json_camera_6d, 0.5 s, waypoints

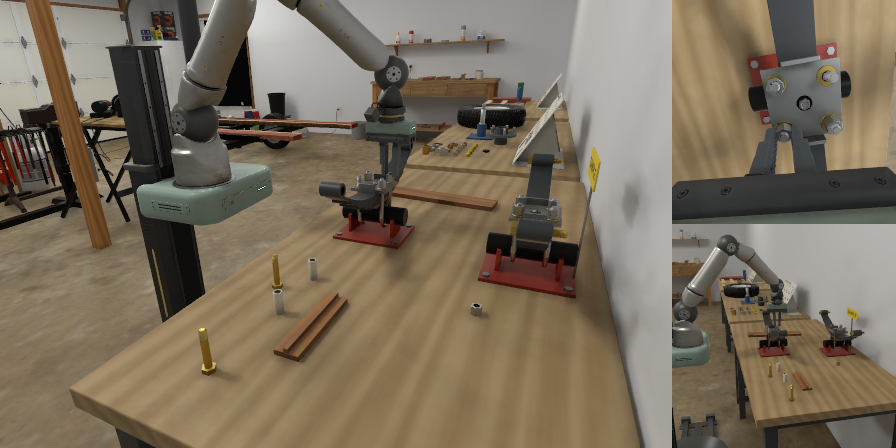R 132 -129 1010, 3 93 37, -86 -16 48, 16. Base. Camera 1216, -3 -93 -37
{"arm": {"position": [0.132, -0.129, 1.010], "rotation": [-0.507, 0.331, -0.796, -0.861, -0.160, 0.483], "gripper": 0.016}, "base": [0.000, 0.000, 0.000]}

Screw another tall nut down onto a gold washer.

{"arm": {"position": [0.131, -0.130, 1.010], "rotation": [-0.998, 0.007, 0.067, 0.059, -0.370, 0.927], "gripper": 0.000}, "base": [0.000, 0.000, 0.000]}
